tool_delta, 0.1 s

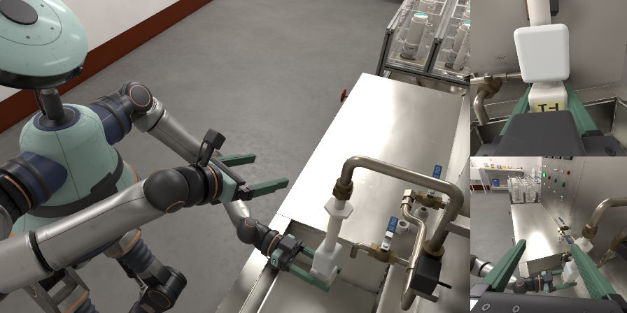R 60 542 599, 72 36 60, 64 0 -77, 80. L 225 845 567, 80 1 -60, -60 0 -80, 50. Camera 1150, 0 65 76, 100 -1 0

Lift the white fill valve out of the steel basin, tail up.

R500499500500500500500 L502500500503500500490
